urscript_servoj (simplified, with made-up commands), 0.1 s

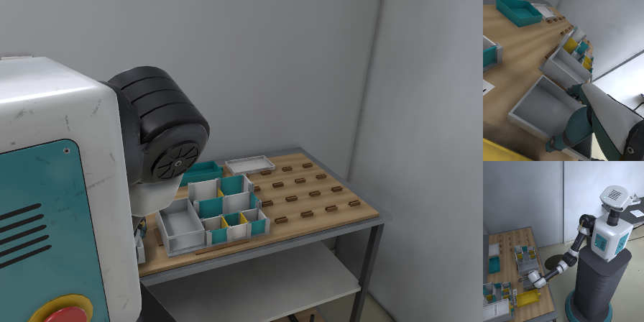R joints 27 -2 61 -37 -101 108, 472 -316 69, 0 0 -100, -34 -94 0, 96, tips 16 -11 123, 21 106 123, 4 105 125, -13 104 121, -28 100 104. Torso joints 438. Base. Camera -317 -3 692, 65 -62 -44, -68 -73 3
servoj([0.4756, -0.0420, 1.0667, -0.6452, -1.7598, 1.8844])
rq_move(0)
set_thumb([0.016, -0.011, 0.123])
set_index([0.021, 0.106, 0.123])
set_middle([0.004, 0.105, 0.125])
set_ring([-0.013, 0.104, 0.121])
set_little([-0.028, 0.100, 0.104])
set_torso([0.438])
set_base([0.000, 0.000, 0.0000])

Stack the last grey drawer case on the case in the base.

servoj([0.4431, -0.0445, 1.2107, -0.6800, -1.7870, 1.7382])
rq_move(26)
set_thumb([0.016, 0.013, 0.127])
set_index([0.020, 0.094, 0.126])
set_middle([0.004, 0.094, 0.126])
set_ring([-0.013, 0.098, 0.122])
set_little([-0.028, 0.101, 0.104])
